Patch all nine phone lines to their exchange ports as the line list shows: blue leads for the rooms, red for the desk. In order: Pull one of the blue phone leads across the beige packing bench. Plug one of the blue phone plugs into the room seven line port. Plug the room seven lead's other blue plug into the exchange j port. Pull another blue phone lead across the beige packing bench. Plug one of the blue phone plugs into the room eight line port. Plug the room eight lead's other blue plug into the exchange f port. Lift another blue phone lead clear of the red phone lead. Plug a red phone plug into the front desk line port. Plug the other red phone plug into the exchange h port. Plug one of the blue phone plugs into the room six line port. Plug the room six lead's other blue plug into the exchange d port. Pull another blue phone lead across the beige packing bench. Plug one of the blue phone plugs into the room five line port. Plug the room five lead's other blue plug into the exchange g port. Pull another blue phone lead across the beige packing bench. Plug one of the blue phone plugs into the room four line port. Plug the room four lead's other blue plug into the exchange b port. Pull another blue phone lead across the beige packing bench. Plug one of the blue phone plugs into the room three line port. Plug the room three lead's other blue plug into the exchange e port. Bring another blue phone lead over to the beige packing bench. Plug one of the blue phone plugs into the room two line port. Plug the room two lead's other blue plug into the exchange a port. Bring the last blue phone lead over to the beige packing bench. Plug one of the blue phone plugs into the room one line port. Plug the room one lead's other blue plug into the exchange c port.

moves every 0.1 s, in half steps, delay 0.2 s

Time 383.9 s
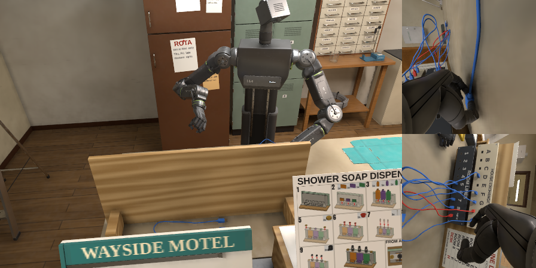C533 R484692554443568455562500422016t514520591i514560591m505537563r491534556l482533549e467683657 L574753519492568427599500489004t515473590i515450591m505463558r492466552l483467547e657694585

Lt502482489i504518488m500500497r500500498
L500498500t503483490i504517489r500500498l500499498
L500490502t502484491m500500498r500499498
L498476502i503516490m500499498
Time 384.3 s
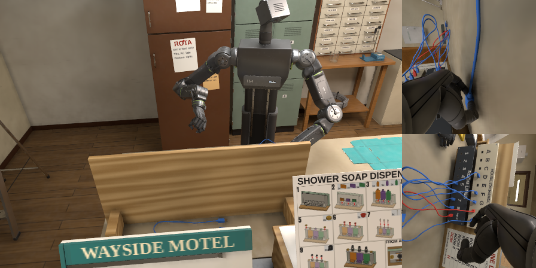C533 R483692554443568455562500422016t514520591i514560591m505537563r491534556l482533549e467683657 L574753519492568427599500489004t514473590i515450592m505463555r492466550l482467545e657694585

L487450504500498502500t501488494i503512493r500499498l500499499
L470428510500496502500t500494497i501508496
L431428519500490500500i501507496r500499499
L394442529500486500500l500499499
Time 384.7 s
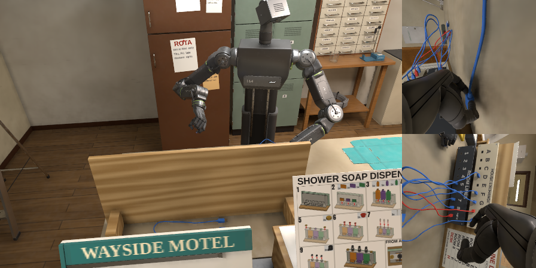C533 R484692554443568455562500422016t514520591i514560591m505537563r491534556l482533549e467683657 L572748519492568427599500489005t515473590i515450592m505462553r492465548l482466543e658693585

L365454535500482500500
L359462533500480500500t501491496i502510495r500499500
L374470510500482502500t501486493i503514492
L400478481500486502500t502484491i504516490
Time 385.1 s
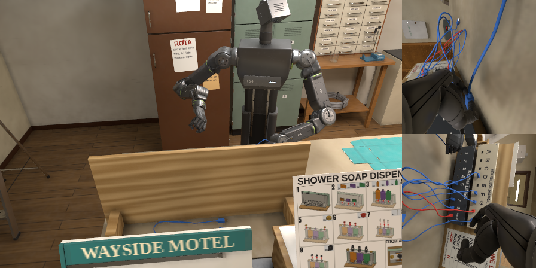C533 R484692554443568455562500421016t514520591i514560591m505537563r491534556l482533549e467683657 L554739524498568427600500497005t515474590i515450592m505462553r492465547l482465542e641701587

L440488450500490502500t502481490i504517488
L474498432t502480488i504519486
L495502425t503479487i505520485
L503504428
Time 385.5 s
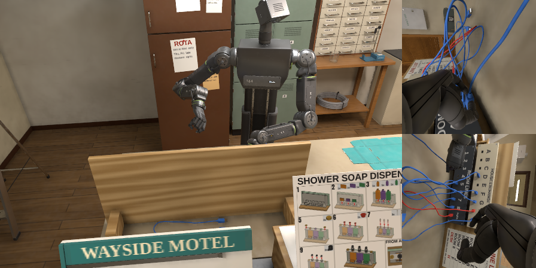C533 R483692555443568455562500422016t514520591i514560591m505537563r491534556l482533549e467683657 L538735519504569427600501506005t515474590i515451592m505462553r492464547l482465542e625700585

L505502442
L505502460
L505498478
Lt501483490i504517489r499500499
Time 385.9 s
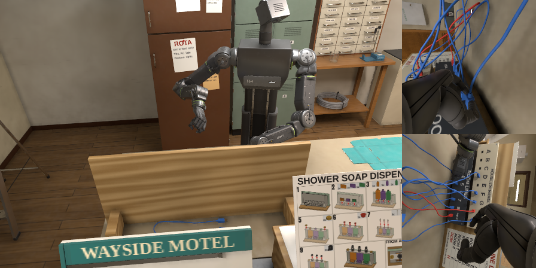C533 R483692554443568455562500422016t514520591i514560591m505537563r491534556l482533549e467683657 L538736507504568427600501506005t516474591i515451592m505462553r492464547l482465542e622695579

Lt500487493i503512492m500500499r499499499
Lt499490495i502510494
hold
hold
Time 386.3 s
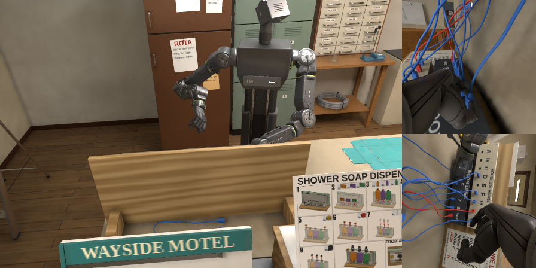C533 R483692554443568455562500422016t514520591i514560591m505537563r491534556l482533549e467683657 L538736506504568427600501506005t516474591i515451592m505462552r491464547l482465542e621695578

L502498498500506498500
L505498495501512496500
L505496493
L505498493
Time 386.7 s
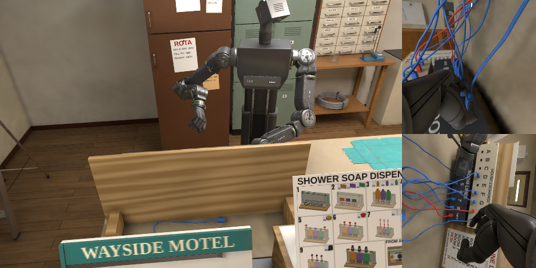C533 R483692554443568455562500422016t514520591i514560591m505537563r491534556l482533549e467683657 L538736505503568427600500504005t514474590i515451592m506462552r491463546l482465542e622694577

L503498494500502500500
L503498494
L503496492
L503498492
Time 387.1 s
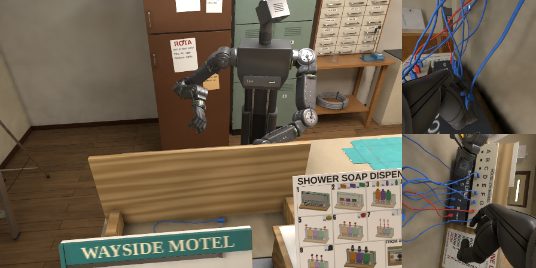C533 R483692554443568455562500422016t514520591i514560591m505537563r491534556l482533549e467683657 L539736504501569427600499501005t514474590i515451592m506462552r491463546l482465542e622692575

L503498492
L503498492t501489495i502511494m500500501
L503498490t501487493i503513492
L503500488t501484492i503515490
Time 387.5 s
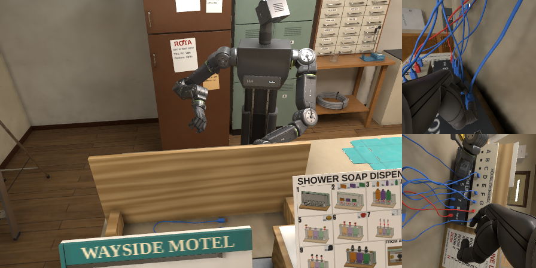C533 R483692555443568455562500422016t514520591i514560591m505537563r491534556l482533549e467683657 L539736503501568427600499500005t515474590i515451592m506462552r491463546l482465542e622691574

Lt502482491i504517489
Lt501480489i504518487
Lt501479487i504520485
Lt502479487
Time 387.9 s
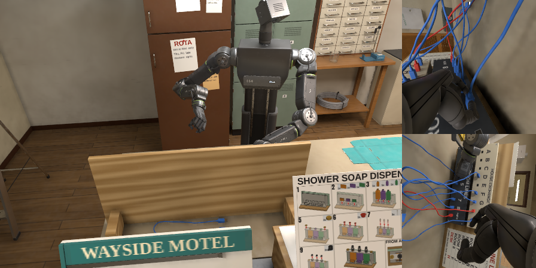C533 R483692555443568455562500422016t514520591i514560591m505537563r491534556l482533549e467683657 L539736502501568427600499500005t515474590i515451592m505462553r491463546l482465542e622691573

hold
Lt501483491i503516489
L502500498t500494498i501506497
L502500500t500501500i499500500
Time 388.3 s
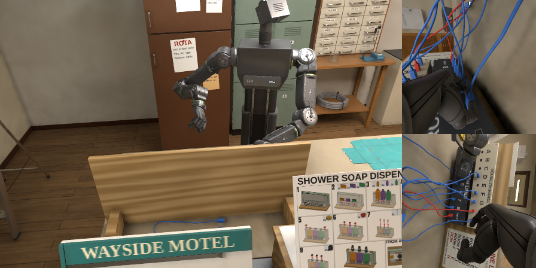C533 R483692555443568455562500422016t514520591i514560591m505537563r491534556l482533549e467683657 L539736502501568427600499500005t516474590i516451592m505462553r491463546l482465542e622691573

L503500508t500502500i500499500
L502502516t500503500i500498500
L503502527i500497500
L500502532t500502500
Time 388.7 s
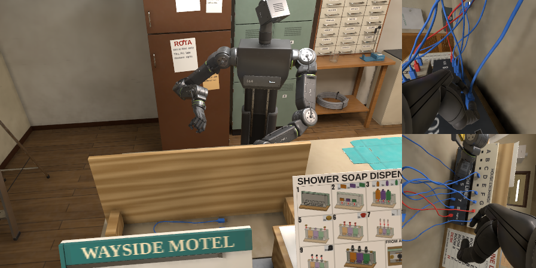C533 R483692554443568455562500422016t514520591i514560591m505537563r491534556l482533549e467683657 L539736502501568427600499500008t516476590i515449592m505462553r491463546l482465542e622691574

L501500526i499497500m500500501r500501501l500500501
Lt499499500m500501505r500502503l501502502
Lt499498500m500502506r500502505l500501503
Lt499497500i500503500m500501508r500502508l501502507
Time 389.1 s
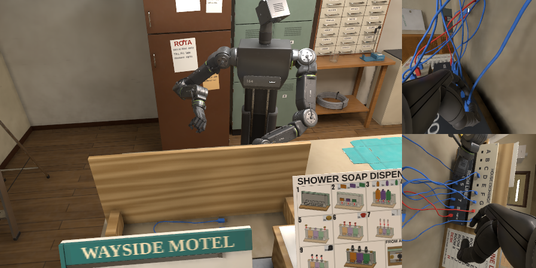C533 R483692555443568455562500422016t514520591i514560591m505537563r491534556l482533549e467683657 L538737507501568427600499500011t515477590i515446592m505463554r491464548l481465543e623694576

Lt500495500i501505500
Li501505500
Li501505500
Lt500498500i500503500
